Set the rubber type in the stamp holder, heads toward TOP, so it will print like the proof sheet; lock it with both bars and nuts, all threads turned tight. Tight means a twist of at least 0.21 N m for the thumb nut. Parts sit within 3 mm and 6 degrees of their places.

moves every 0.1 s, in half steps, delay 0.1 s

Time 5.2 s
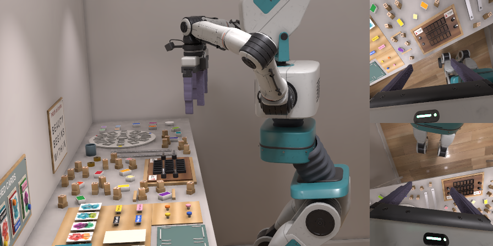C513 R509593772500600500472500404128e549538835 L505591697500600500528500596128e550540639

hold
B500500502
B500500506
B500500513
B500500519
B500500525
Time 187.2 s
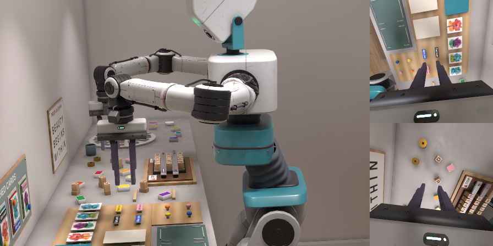C513 R422633735501600500598499519042e476562787 L455624610500600500400500495031e514561563

R414540558501494502500
R429540548501494502500
R454528528
R478514512
R491504502
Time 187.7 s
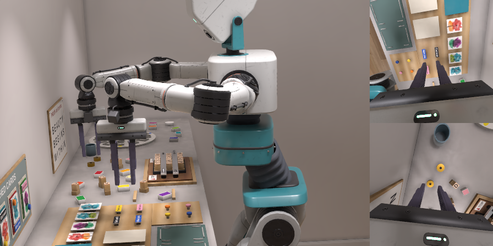C513 R406641746501600500597499523042e473569779 L455624610500600500400500495031e514561563

hold
hold
hold
R500514500
R498528499499498502500
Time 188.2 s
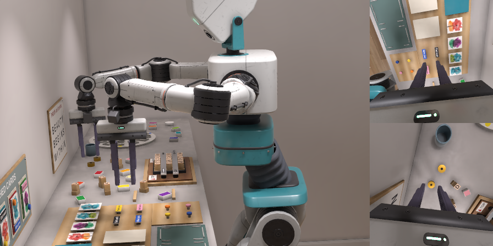C513 R406642746500600500597500523042e473569779 L455624610500600500400500495031e514561563

R498536499
R500536500
R501526498
R501514498500500500479
R500506500
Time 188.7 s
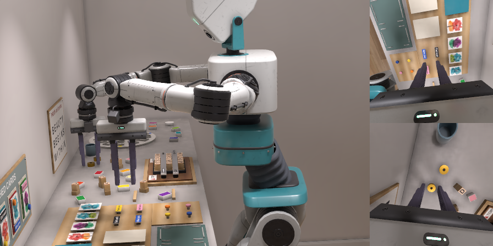C513 R406650746500600500597500524042e473573779 L455624610500600500400500495031e514561563

hold
hold
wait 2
R500498500500500500494
R500492500
R500480500
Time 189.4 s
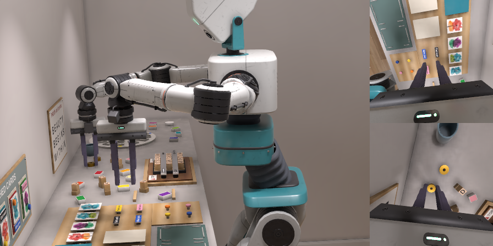C513 R406650746500600500597500524027e473573779 L455624610500600500400500495031e514561563

R500454500e499470502 Le500500500
R502430499500498500500e499458504
R514422489500488500500e502456509
R527430479500476500500
R551452463501456498500
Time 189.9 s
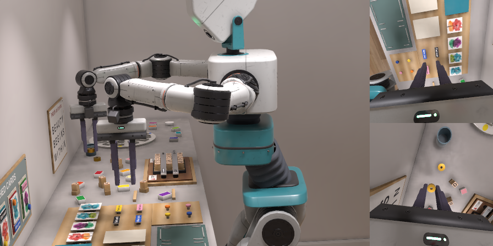C513 R409633743499600500594501534027e474563782 L455624610500600500400500495031e514561563

R571476446501438498500
R582492437500428500500
R589498433501422498500
R590500429499420498500e501494502
R590502429499420498500e499490496
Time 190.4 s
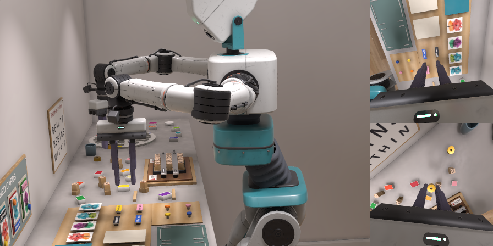C513 R429630728499600501557500582027e476562787 L455624610500600500400500495031e514561563

R592502430501420498500
R592502430501420498500
R590500429499422498500
R590502431499422498500
R590508431501420498500e486502456
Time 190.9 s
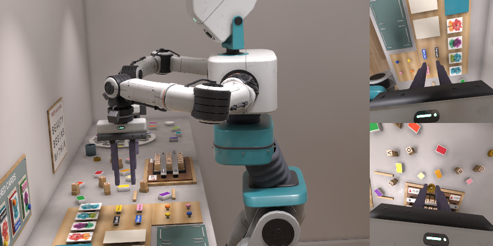C513 R454630708499600500484500599027e474561782 L455624610500600500400500495031e514561563

R587514432501422498500e486500443
R577520440499434498500
R563524452498446499500
R540520470498464499500
R519512485500482500500
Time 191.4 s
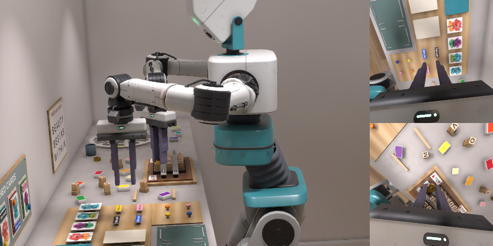C513 R475635693500600500428500569027e471563768 L455624610500600500400500495031e514561563

R506504493
hold
hold
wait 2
R499502502
R499504502
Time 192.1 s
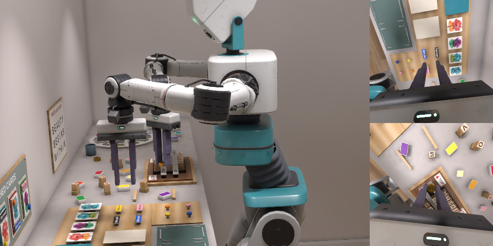C513 R476636691500600500425500566027e470564766 L455624610500600500400500495031e514561563

R502506501
R502510501
R500512500
R500512500
R500510500
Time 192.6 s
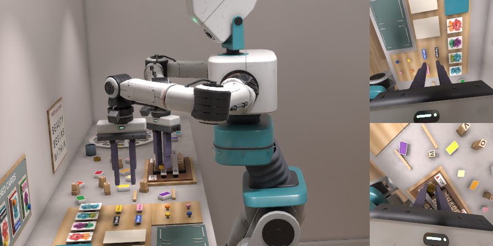C513 R477638692500600500425500566027e470565766 L455624610500600500400500495031e514561563

R500508500
R500506500498502499500
hold
hold
R498502499500522500500
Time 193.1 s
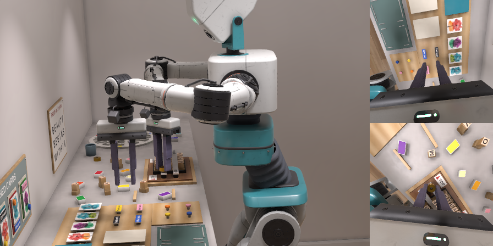C513 R477640692500600500426500567027e470566766 L455624610500600500400500495031e514561563

R499502498500550500500
R499502498500578500500
R499502498500598500500e500496500
R498502499500608500500
R498502499500610500500
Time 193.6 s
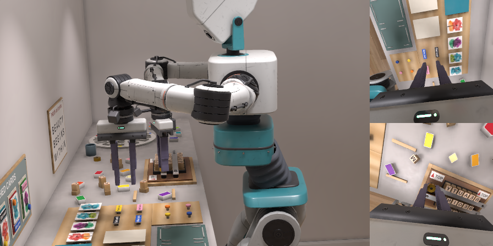C513 R477640691500600500492500600027e470566766 L455624610500600500400500495031e514562563

R498502499500610500500
R498502499500610500500e500494500
R498502499500610500500
R498502499500610500500
R498502499500610500500
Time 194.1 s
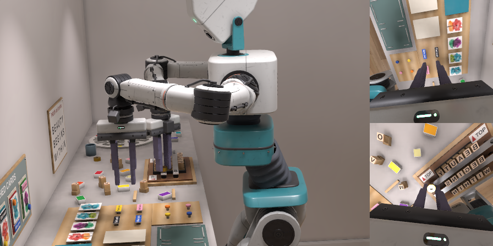C513 R477640691500600500583500555027e470566766 L455624610500600500400500495031e514561563

R499502502500610500500
R499502502500610500500e500496500
R499502502501610498500
R500502500501608498500
R500502500500608500500e500496500
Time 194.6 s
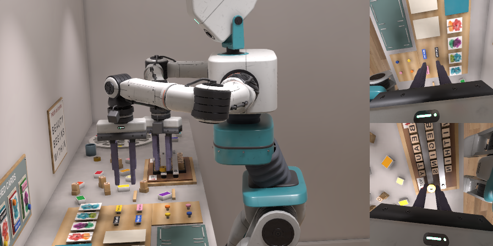C513 R476640691500600500593500464027e470565766 L455624610500600500400500495031e514561563

R500502500500610500500
R502502501501610498500
R502502501501610498500
R502502501500610500500e500496500
R502502501500608500500
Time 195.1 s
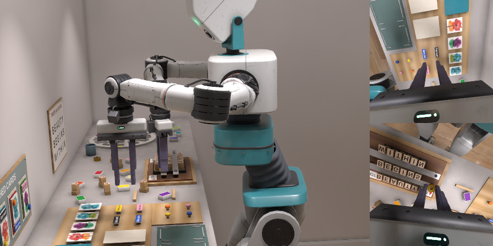C513 R476640691500600500515500401027e470565766 L455624610500600500400500495031e514561563

R502502499500608500500
R502502499498610499500e501496498
R501502498498606499510
R501502498499586498507
R501502498498560499500
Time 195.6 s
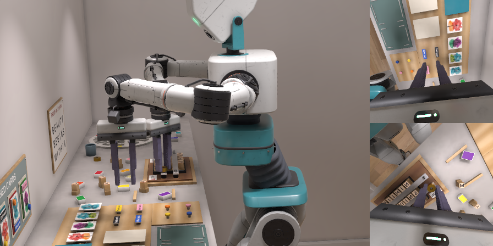C513 R476640692500600501420500440027e470564766 L455624610500600500400500495031e514561563

R501502498500532500500
R501502498500510500500
hold
hold
hold
hold
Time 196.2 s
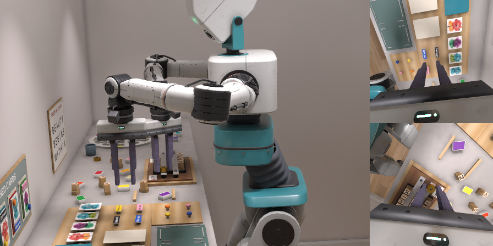C513 R476641691500600500412500452034e470564765 L455624610500600500400500495031e514561563

R500500500500478500500
R500500500500450500500
R500500500500424500500e500498500
R500500500500404500500
R500500500500394500500
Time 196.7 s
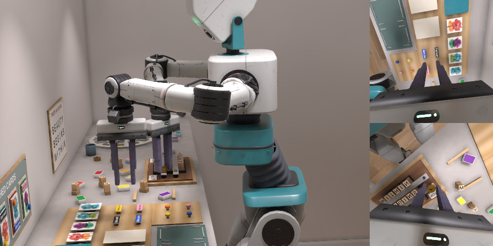C513 R476641691500600500450500413034e470564766 L455624610500600500400500495031e514561563

R500500500500392500500
R499500502500392500500e501496498
R499500502500392500500
R500498500500392500500
R500500500500392500500
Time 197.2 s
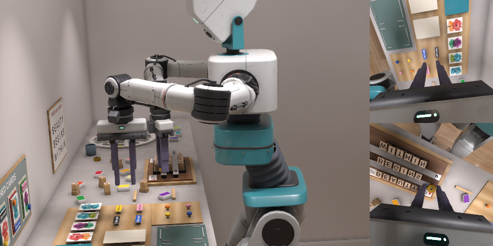C513 R476641691500600500541500409034e470565766 L455624610500600500400500495031e514561563

R500500500502392501500
R500500500502392501500e499496496
R500500500500392500500
R500500500500392500500
R500500500500392500500
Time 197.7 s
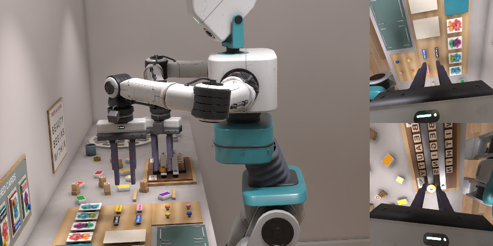C513 R476641691500600500599500489034e470565766 L455624610500600500400500495031e514560563

R500500500500392500500
R500500500500392500500e501494504
R500500500500392500500 Le500504500
R500498500500392500500
R500498500500392500500
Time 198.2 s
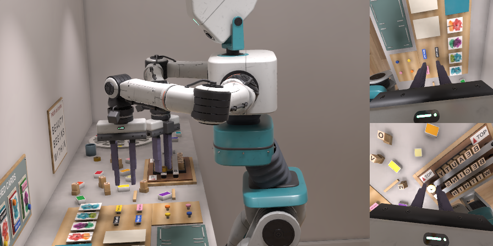C513 R477640691500600500551500586034e470565766 L455623610500600500400500495031e514561563

R500502500500392500500
R500500500500392500500
R500500500498392499500
R500500500498396499487
R500500500500414500500
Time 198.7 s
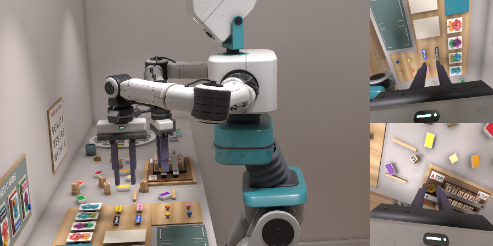C513 R477640692500600500452500588034e470567766 L455624610500600500400500495031e514561563

R500498500500442500500e500496500
R500500500500492500500
R500500500500538500500
R500500500500574500500
R500500500500598500500e501492498
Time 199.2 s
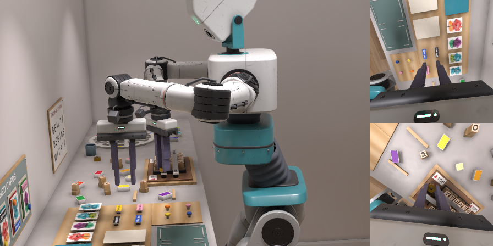C513 R477640691500600500450500586026e470567766 L455624610500600500400500495031e514560563

R500500500500606500500
R500500500500608500500
R500500500500608500500
R500500500500608500500
R500500500500608500500
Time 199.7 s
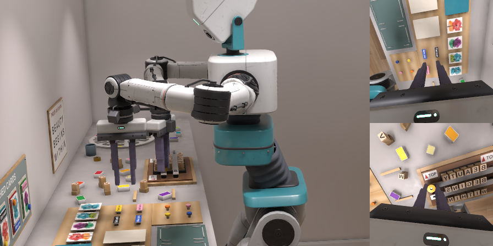C513 R477640691500600500547500588026e470566766 L455624610500600500400500495031e514561563

R500500500500608500500e500494500
R500500500500608500500
R500500500500608500500
R500500500500610500500
R500500500500610500500e500494500
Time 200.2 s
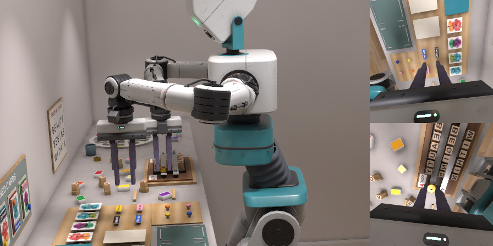C513 R476641691500600500600500493026e470566766 L455624610500600500400500495031e514561563

R500500500500608500500
R500500500500608500500
R500500500500608500500
R500500500500608500500e500494500
R500500500500608500500
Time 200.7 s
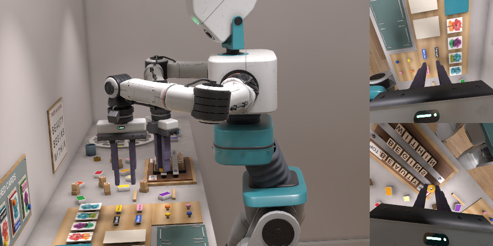C513 R476641691500600500553500415026e470566766 L455624610500600500400500495031e514561563

R500500500500608500500
R500500500500608500500e500498500
R500500500500608500500
R500500500498608499500
R500500500498604499510e501496504
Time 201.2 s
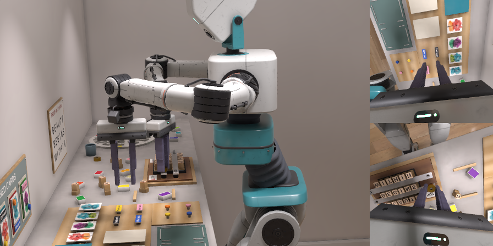C513 R476641691500600500445500417026e470565766 L455624610500600500400500495031e514561563

R500500500500586500509
R500500500500562500500
R500500500500532500500
hold
hold
